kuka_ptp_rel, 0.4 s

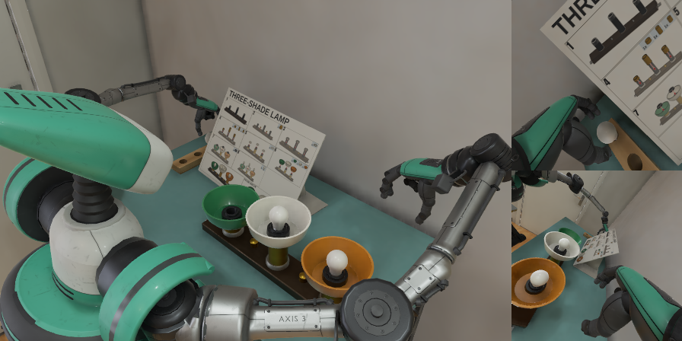R joints 108 57 -73 61 127 -98 -63, 540 -331 274, 2 14 -99, 18 97 14, 70, tips 15 5 124, 23 90 125, 6 89 125, -10 40 66, -21 39 60. L joints 117 55 -122 56 123 -48 -25, 657 450 98, 0 0 -100, -97 26 0, 60, tips 15 -9 125, 24 -85 126, 7 -85 125, -10 -40 66, -22 -39 60. Torso joints 225. Base. Camera -134 -595 823, 57 59 -57, 71 -70 -1

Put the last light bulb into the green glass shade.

R: PTP_REL {A1 0.00, A2 0.11, A3 0.03, A4 0.11, A5 0.03, A6 0.00, A7 0.02}
R: GRIP(69.8)
L: PTP_REL {A1 -3.27, A2 -0.05, A3 0.57, A4 -0.24, A5 0.62, A6 2.66, A7 -1.08}
L: GRIP(60.6)
